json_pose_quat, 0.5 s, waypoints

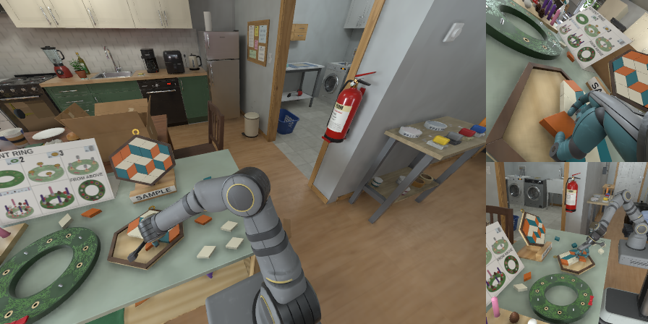R 423 336 829, -1 3 -100, 89 47 0, 21, tips 14 16 91, 14 61 92, 6 38 54. Base. Camera 19 127 1449, 72 -30 -63, -38 -93 0
{"arm": {"position": [0.423, 0.336, 0.829], "rotation": [0.014, -0.517, -0.856, -0.011], "gripper": 0.021, "thumb": [0.014, 0.016, 0.091], "index": [0.014, 0.061, 0.092], "middle": [0.006, 0.038, 0.054]}, "base": [0.000, 0.000, 0.000]}

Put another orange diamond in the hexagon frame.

{"arm": {"position": [0.427, 0.335, 0.827], "rotation": [0.018, -0.518, -0.855, -0.009], "gripper": 0.006, "thumb": [0.014, 0.019, 0.090], "index": [0.015, 0.056, 0.090]}, "base": [0.000, 0.001, -0.001]}
